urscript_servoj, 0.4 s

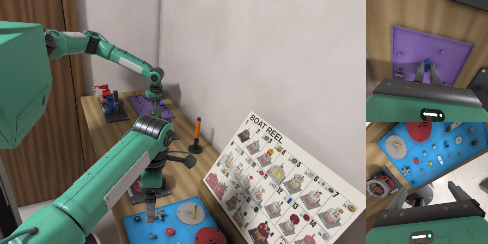R joints 69 54 -69 116 -99 98 -121, 518 -256 998, 0 0 -100, 0 -100 0, 110. L joints 47 75 -68 89 79 -70 -53, 508 570 820, 0 1 -100, -92 -40 0, 15. Torso joints 680. Base. Camera 530 -764 1536, 9 86 -50, 100 -6 8
servoj([1.2085, 0.9354, -1.2104, 2.0161, -1.7363, 1.7172, -2.1114]) # right
rq_move(0) # right
servoj([0.8149, 1.3072, -1.1864, 1.5527, 1.3788, -1.2200, -0.9168]) # left
rq_move(220) # left
set_torso([0.680])
set_base([0.000, 0.000, 0.0000])

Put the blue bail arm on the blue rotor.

servoj([0.8119, 1.3060, -1.1870, 1.5498, 1.3791, -1.2162, -0.9180]) # left
rq_move(255) # left
set_base([0.000, 0.000, -0.0002])
